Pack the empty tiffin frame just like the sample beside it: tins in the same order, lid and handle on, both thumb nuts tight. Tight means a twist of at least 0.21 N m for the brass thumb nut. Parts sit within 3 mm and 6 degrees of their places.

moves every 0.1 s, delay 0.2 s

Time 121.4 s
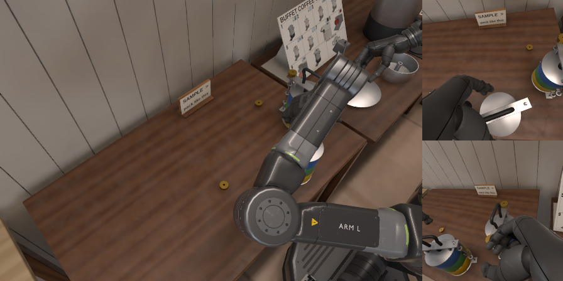C554 R611653421459565437427517566020t515529624i521565625m504564625r488565621l473568610e722647449 L567654381549586512583458463096t515512623i524396625m506393625r490460566l478461559e522624303

L497498507501503502500t500491502i500504501m500503500
L494497518503506503500t500486502i500509501m500509500
L491496532505510503500t500484501i500511500m500512500
L487495542506513504500t500488500m500512500
L485494549507516505500t499490500i500508499m500512500
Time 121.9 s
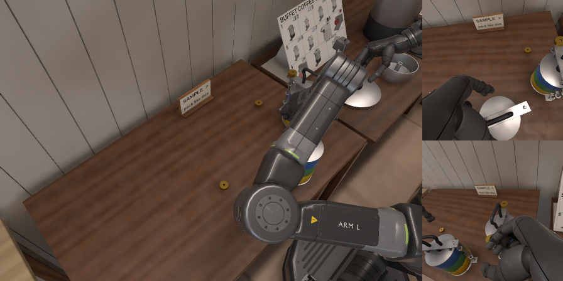C554 R611653420459565437427517566020t515529624i521565625m504564625r488565621l473568610e722647449 L565653386547587511582461458086t515502625i524403627m506399625r490460566l478461559e523624307

L484495551508516506500t499493500i500511500m500512500
L484496552509517506500t500492500i500512500m500512500e506503529
L484497552509517506500t500495500i500505500m500505500e507503528
L484498552509516506500i500505500m500505500
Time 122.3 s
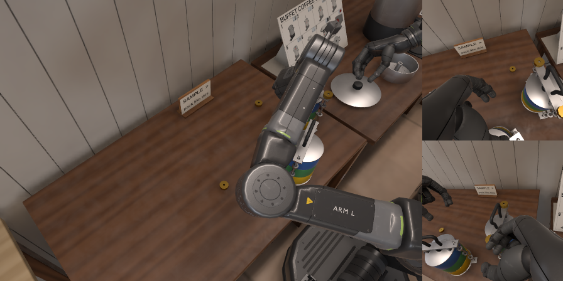C554 R611653421459565437427517566020t515529624i521565625m504564625r488565621l473568610e722647449 L559651407543590509572471437059t515489625i524415625m506415625r490460566l478461559e525626319

L484501551508516506500t500502500i500501500m500501500
L485508547508515505500t500497500i500503500m500503500r500500499l501500499
L487515541507513504500t500499500r501500500l501500500
L489522533506511504500t500498500r501500500
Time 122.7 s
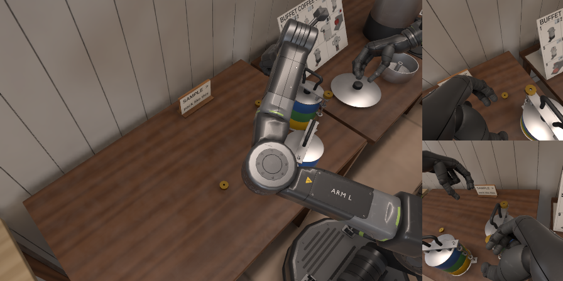C554 R611653421459565437427517566020t515529624i521565625m504564625r488565621l473568610e722647449 L552652429538592508556484419051t515487625i524421625m506420625r490460566l478461559e529629333

L492527526505509503500t500493499i500504499m500504499r500500498l500499499
L494531518504506502500t500499500i500501500m500501500r499500500l500500501
L495532512504504502500i500499500l500500501e502517505
L497532509503503502500t500503500e501514502
